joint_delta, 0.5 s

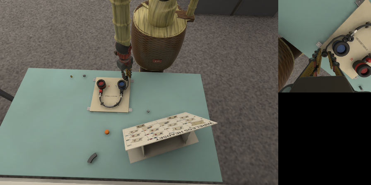R joints 38 13 58 107 -11 3 -72, 291 -208 60, -1 0 -100, 71 -70 -1, 24. Torso joints 368. Base. Camera 851 -122 887, -47 1 -88, -3 100 2

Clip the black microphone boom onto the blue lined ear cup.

R503513518480488485505476 B500500500
